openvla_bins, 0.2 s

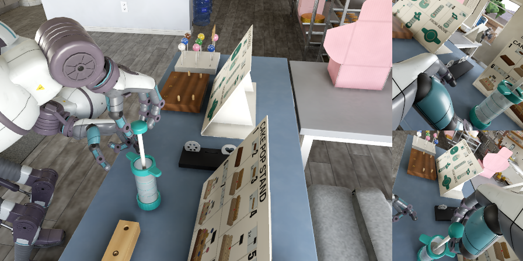R -132 -14 680, 1 77 63, 64 -49 59, 30, tips 22 32 153, 34 83 155, 9 83 154. L -214 75 873, 59 77 -25, -76 41 -51, 56, tips 21 -6 153, 21 -110 155, 9 -54 93. Base. Camera 667, -1 -80 -61

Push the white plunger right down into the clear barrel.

129 151 146 128 128 128 33 128 128 128 128 128 128 128 128 128 128 128 128 128 128 128 121 128 128 128 128 128 128 128 128 128 128 128 128
